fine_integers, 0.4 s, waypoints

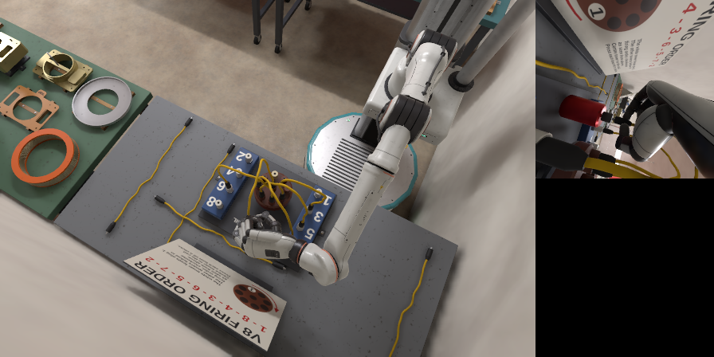R 746 -265 154, -57 -71 -41, 76 -65 7, 1, tips 24 51 153, 26 81 156, 9 64 89, -14 61 79, -31 59 72. Base. Camera 944 -85 1129, -32 -18 -93, -48 88 -1
74572,-26477,15444,20923,9125,-13056,77,2373,5058,15291,2577,8089,15606,885,6442,8878,-1405,6125,7937,-3110,5905,7193,0,0,0

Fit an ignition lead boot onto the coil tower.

74430,-26389,14997,20777,8925,-13120,0,2629,6509,14696,2913,6608,14783,887,6445,8871,-1424,6161,7907,-3052,5904,7195,-22,2,3
